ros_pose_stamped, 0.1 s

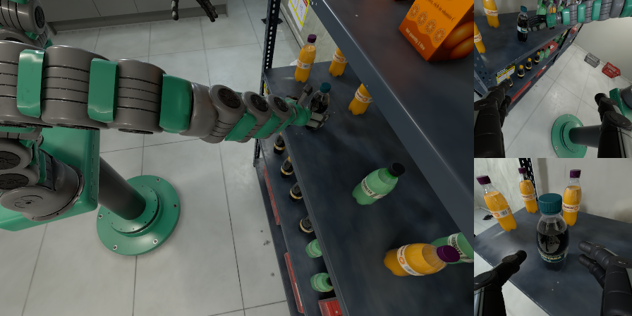R 879 -219 964, 78 37 -50, 43 -90 0, 80, tips 0 -50 146, 12 47 147, -12 47 147. L 611 189 1089, 10 -81 -58, -89 -33 30, 126, tips 0 75 145, 12 -74 147, -12 -74 147. Camera 529 -625 1486, 13 50 -86, 96 -28 -2
right_pose: {position: {x: 0.8787, y: -0.2187, z: 0.9639}, orientation: {x: -0.846, y: -0.192, z: -0.486, w: 0.108}}
right_gripper: {position: 0.0801}
right_thumb: {thumb_x: 0.0000, thumb_y: -0.0502, thumb_z: 0.1455}
right_index: {index_x: 0.0115, index_y: 0.0470, index_z: 0.1467}
right_middle: {middle_x: -0.0115, middle_y: 0.0470, middle_z: 0.1467}
left_pose: {position: {x: 0.6112, y: 0.1885, z: 1.0886}, orientation: {x: 0.768, y: -0.449, z: 0.279, w: 0.362}}
left_gripper: {position: 0.1261}
left_thumb: {thumb_x: 0.0000, thumb_y: 0.0752, thumb_z: 0.1454}
left_index: {index_x: 0.0115, index_y: -0.0741, index_z: 0.1465}
left_middle: {middle_x: -0.0115, middle_y: -0.0741, middle_z: 0.1465}

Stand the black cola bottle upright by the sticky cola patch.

right_pose: {position: {x: 0.9037, y: -0.2067, z: 0.9470}, orientation: {x: -0.845, y: -0.191, z: -0.488, w: 0.107}}
right_gripper: {position: 0.0765}
right_thumb: {thumb_x: 0.0000, thumb_y: -0.0512, thumb_z: 0.1455}
right_index: {index_x: 0.0115, index_y: 0.0444, index_z: 0.1467}
right_middle: {middle_x: -0.0115, middle_y: 0.0444, middle_z: 0.1467}
left_pose: {position: {x: 0.6112, y: 0.1886, z: 1.0886}, orientation: {x: 0.768, y: -0.449, z: 0.279, w: 0.362}}
